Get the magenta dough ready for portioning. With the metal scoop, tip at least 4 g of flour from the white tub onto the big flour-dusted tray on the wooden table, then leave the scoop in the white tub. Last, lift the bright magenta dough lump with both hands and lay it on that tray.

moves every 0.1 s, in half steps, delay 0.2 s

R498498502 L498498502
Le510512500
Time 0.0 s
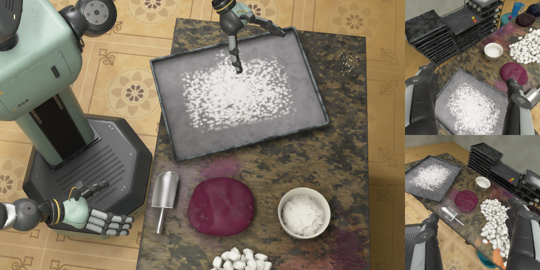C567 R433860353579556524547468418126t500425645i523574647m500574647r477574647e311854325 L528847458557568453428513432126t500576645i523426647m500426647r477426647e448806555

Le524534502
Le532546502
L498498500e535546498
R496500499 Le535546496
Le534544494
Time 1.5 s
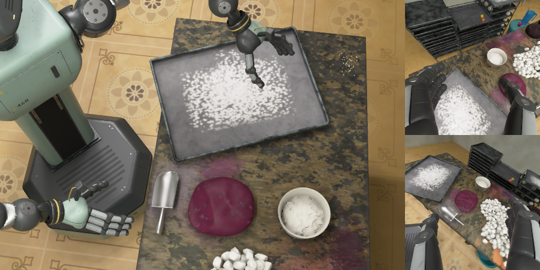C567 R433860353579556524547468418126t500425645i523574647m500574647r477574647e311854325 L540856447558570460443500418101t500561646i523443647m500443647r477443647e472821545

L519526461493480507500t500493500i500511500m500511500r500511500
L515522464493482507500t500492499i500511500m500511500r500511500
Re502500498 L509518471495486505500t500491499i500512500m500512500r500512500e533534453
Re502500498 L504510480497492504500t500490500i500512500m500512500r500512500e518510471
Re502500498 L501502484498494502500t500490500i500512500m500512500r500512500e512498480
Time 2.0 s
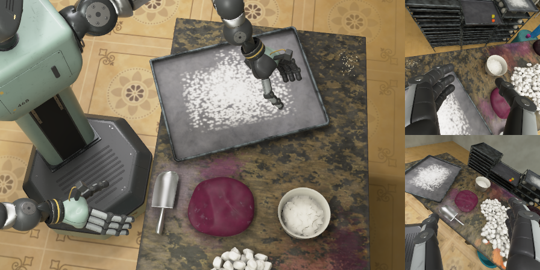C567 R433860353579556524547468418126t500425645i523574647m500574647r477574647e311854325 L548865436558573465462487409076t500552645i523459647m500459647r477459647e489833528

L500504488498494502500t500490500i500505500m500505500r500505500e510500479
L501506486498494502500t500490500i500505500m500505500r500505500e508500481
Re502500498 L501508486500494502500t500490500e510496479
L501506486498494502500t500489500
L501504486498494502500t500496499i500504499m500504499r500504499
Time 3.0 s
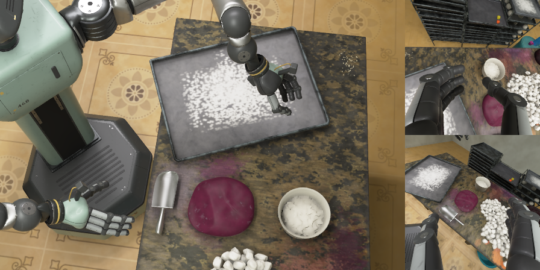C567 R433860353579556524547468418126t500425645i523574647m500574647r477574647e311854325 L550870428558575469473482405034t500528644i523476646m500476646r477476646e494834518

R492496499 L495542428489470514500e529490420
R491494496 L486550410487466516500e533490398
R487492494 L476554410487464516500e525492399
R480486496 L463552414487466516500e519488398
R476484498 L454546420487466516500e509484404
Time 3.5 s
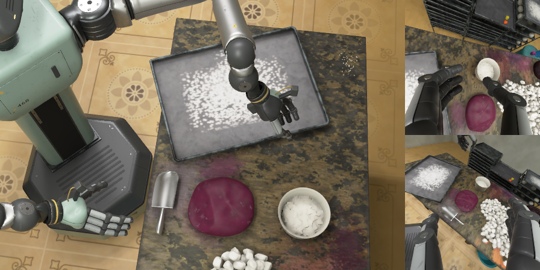C567 R432859353579556524547469418126t500425645i523574647m500574647r477574647e310853325 L548880411555579475497472404038t500529645i523474647m500474647r477474647e500832503

R474482497 L442546426487468516500e505484405
R474484495 L437544432487468516500e500492409
R475480493 L431544433487468516500e497496416
R475484493 L426548440487470514500e491490415
R475480493 L419544444487470514500e486482418
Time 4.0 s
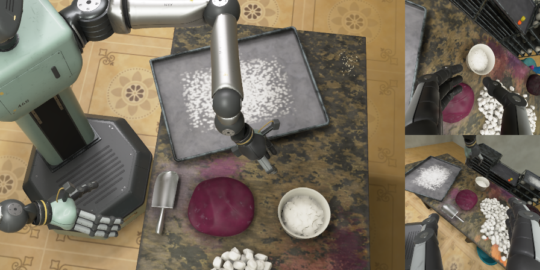C567 R426855351579556524547468418126t500425645i523574647m500574647r477574647e306851325 L535894391549585482531463412038t500529645i523474647m500474647r477474647e502829478

R474482495 L416542450489472514500e482478421
R474482495 L411540455489472516500e479474427
R476484496 L410540461487472516500e474470428
R482486497 L406540467487470514500e470470429
R484488497 L404540470489472514500e466474429
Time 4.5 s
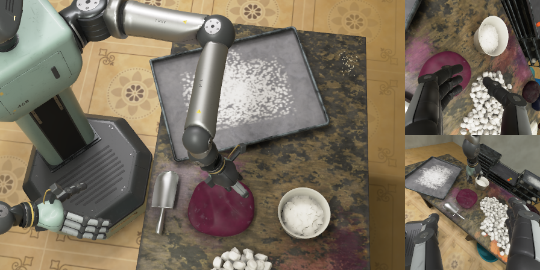C567 R420851349579556524547468418126t500425645i523574647m500574647r477574647e300849326 L512906376542589485558461429038t500529645i523473647m500474647r477474647e498824457

R488492498 L405538476489472514500e470488440
R494494501 L402538480489472514500e474504444
R497496504 L401540484489472516500e473504448
L401538486487472514500e472510450
L400536492487472514500
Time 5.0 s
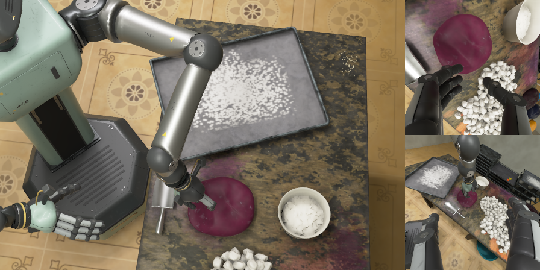C567 R417849348579556524547468418126t500425645i523574647m500574647r477574647e297847327 L485918368534593485579463451038t500529645i523473647m500474647r477474647e490819440

L399536496489472514500
L407534499489474514500
L414532501490478512500
L437522501492484509500
L461512501495490507500
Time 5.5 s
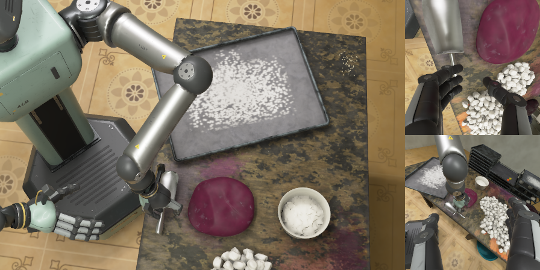C567 R416848348579556524547468418126t500425645i523574647m500574647r477574647e297847327 L459928366526595483593471477038t500529645i523473647m500474647r477474647e484825428

L483506503497494504500
L495502505500498502500
hold
hold
hold
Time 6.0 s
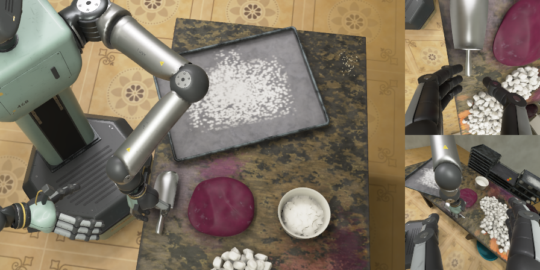C567 R417848348579556524547468418126t500425645i523574647m500574647r477574647e297847327 L451931366523596482595474484038t500529645i523473647m500473647r477474647e481829424

hold
R499498504
R499496506 L501496504
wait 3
L500514502
L500532500500498500500
L500552500
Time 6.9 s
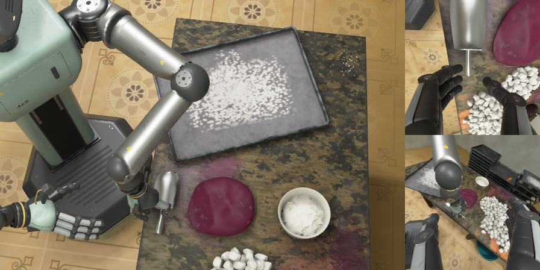C567 R416848348579556524547468418126t500425645i523574647m500574647r477574647e297847327 L451930366523596482595474484038t500529645i523473647m500473647r477474647e481829425

L500560498500498500500e491538484
L505558497e490532488
L507546495
L507534497
R501498504 L506522499
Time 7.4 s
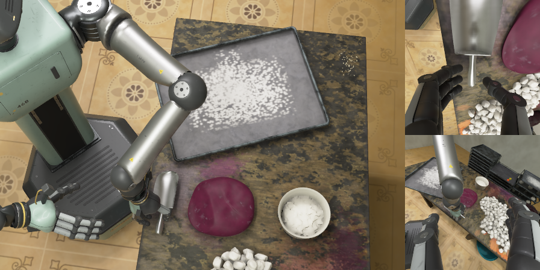C567 R416848348579556524547468418126t500425645i523574647m500574647r477574647e297847327 L452944365523596483595474485038t500529645i523473647m500473647r477474647e479837422

L504510501
hold
hold
hold
L500500502
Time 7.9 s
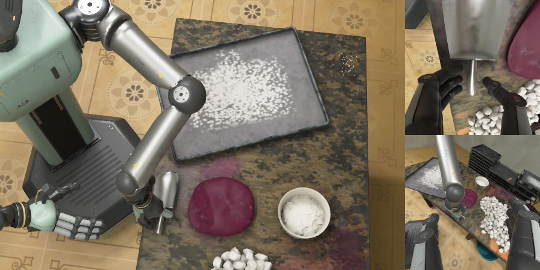C567 R416848348579556524547468418126t500425645i523574647m500574647r477574647e297847327 L453949365523596483595474485038t500529645i523473647m500473647r477474647e479841422

L500506502
L500510502
L500510502
L500508502
L500510502
L500510502
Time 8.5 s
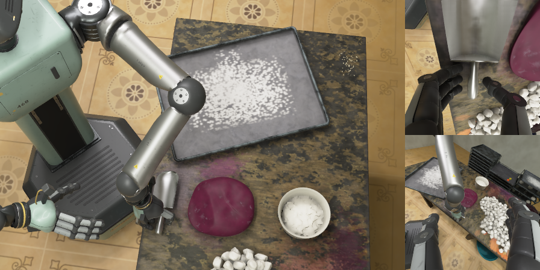C567 R417848348579556524547468418126t500425645i523574647m500574647r477574647e297847327 L453951364523596483595474485038t500529645i523473647m500473647r477474647e479842421

L502498502
Li500498501
Li500498501
hold
hold
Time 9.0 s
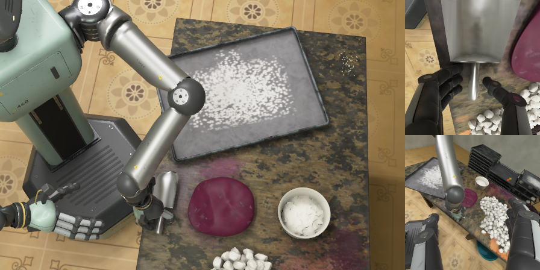C567 R417848348579556524547469418126t500425645i523574647m500574647r477574647e297847327 L453952364523596483595474485038t500529645i523474646m500473647r477474647e479843421

hold
L502498502498498500500t500498500i500501500m500502500r500502500
L506496501t500495500i500505500m500505500r500505500
L508496501
L508494499t500495500i500505500m500505500r500505500
L506494499t500495500i500505500m500505500r500505500
L506494501498498500500t500495500i500505500m500505500r500505500
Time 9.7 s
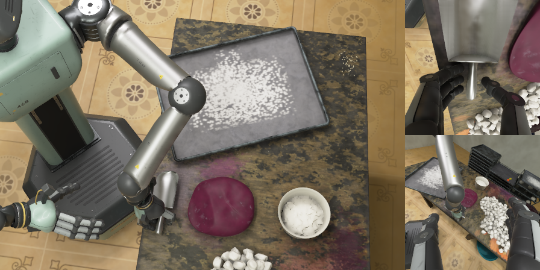C567 R417848348579556524547468418126t500425645i523574647m500574647r477574647e297847327 L454952364524596483596474486031t500525645i523477646m500477647r477477647e479842422

Lt500495500i500505500m500505500r500505500
L502498502t500495500i500505500m500505500r500505500
Lt500495500i500505500m500505500r500505500
Lt500501500i500505500m500505500r500501500
Lt500501500i500505500m500500499
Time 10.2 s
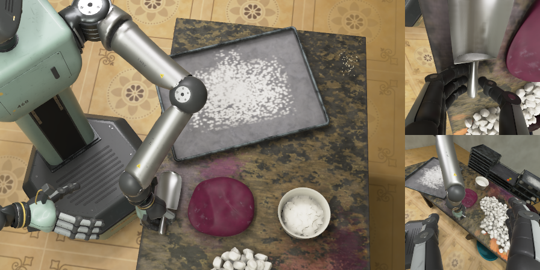C567 R417848348579556524547468418126t500425645i523574647m500574647r477574647e297847327 L455951364524595482596474487018t500519645i523484647m500484647r477483647e480842422

Lt500493498i500502499m500503499r500504499
Lt500480492i500507497m500508497r500510497
Lt500470485i500512494m500514494r500515494
Lt500469483i500515493m500516493r500517493
Lm500517493
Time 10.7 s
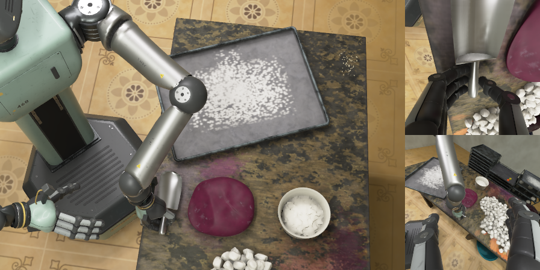C567 R416848348579556524547468418126t500425645i523574647m500574647r477574647e297847327 L455951364524595482596474487016t500519645i523487647m500486646r477485647e480842422

Lr500518493
L502494502
L502486502
L504474503
L509464504
L526448505
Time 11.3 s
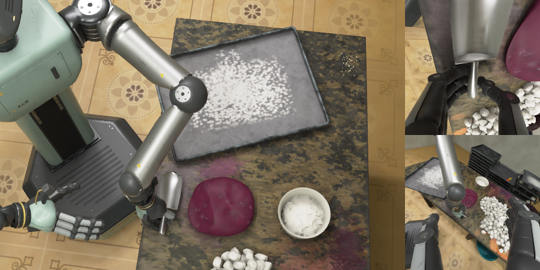C567 R417848348579556524547468418126t500425645i523574647m500574647r477574647e297847327 L456950364524595482596474487014t500517644i523487646m500486646r477486647e480841423

L544434504
L552428505
L554428506502500500500
L542444506e514464525
L528464503e507474516
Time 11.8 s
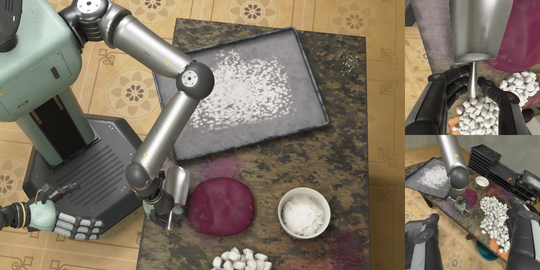C567 R417848348579556524547468418126t500425645i523574647m500574647r477574647e297847327 L464936364524595482596474487014t500517644i523487646m500486646r477486647e485832429

L512482502
hold
L500498502
hold
L502498502
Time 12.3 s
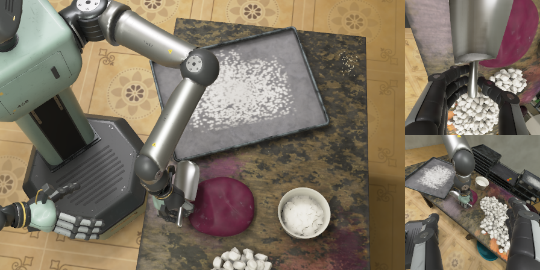C567 R417848348579556524547468418126t500425645i523574647m500574647r477574647e297847327 L470927365524596482596474487014t500517644i523487646m500486646r477486647e488826434

L508492499496502499500
L519484495492504501500
L541470487484508501500
L563460479475512502500
L577450478469514502500
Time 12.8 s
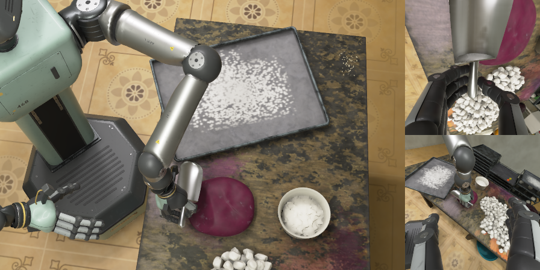C567 R416848348579556524547468418126t500425645i523574647m500574647r477574647e297847327 L473925363523595478595474486014t500517644i523487646m500486646r477486647e489826436

L587446477467516504500
L591446480465518504500e532506601
L593448482463518503500e525512598
L594448485463516503500e518522589
L598450487463516503500e512526577
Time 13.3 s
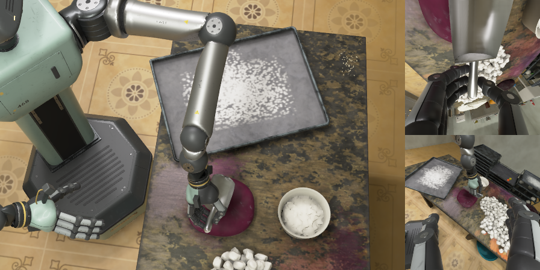C567 R417848348579556524547468418126t500425645i523574647m500574647r477574647e297847327 L496912356515584449594471481014t500517644i523487646m500486646r477486647e499826460

L599454490463518501500e507526560
L597460493463518501500e504526545
L600462496463516503500
L600466500463516503500
L593470501467514502500
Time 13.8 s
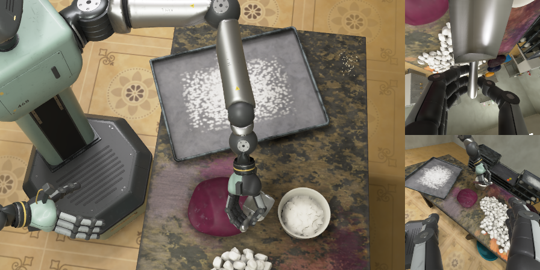C567 R417848349579556524547468418126t500425645i523574647m500574647r477574647e297847327 L522899352504562422591466477014t500517644i523487646m500486646r477486647e502831479

L581476501471512501500
L557482500478510500500
L530488501488506500500
L512492502494502501500t500471485i500516493r500518492
hold
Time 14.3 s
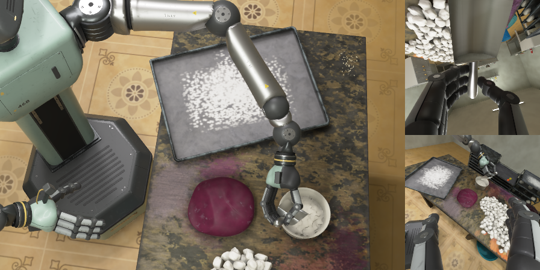C567 R417848348579556524547469418126t500425645i523574647m500574647r477574647e297847327 L544893352493541409589462476014t500517644i523487646m500486646r477486647e502840479

hold
hold
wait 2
L494498501
hold
L496496501
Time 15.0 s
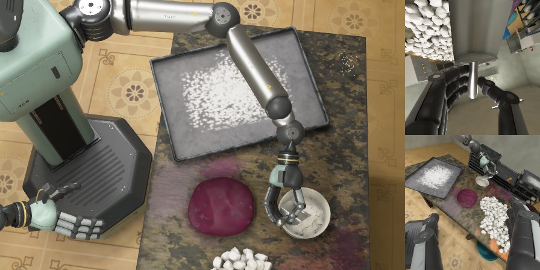C567 R417848348579556524547468418126t500425645i523574647m500574647r477574647e297847327 L545893352492539408589462476014t500517644i523487646m500486646r477486646e502841478

hold
hold
hold
L502512502498500502500
L505530505495502505500
L509554508494504511500
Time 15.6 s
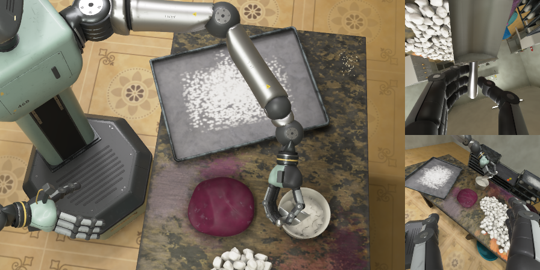C567 R417848349579556524547468418126t500425645i523574647m500574647r477574647e297847327 L544893352492539408589462476014t500517644i523487646m500486646r477486646e502841478

L515564509491504515500
L509562508494504509500
L503550505497502504500
L498536502
L496534501501500496500
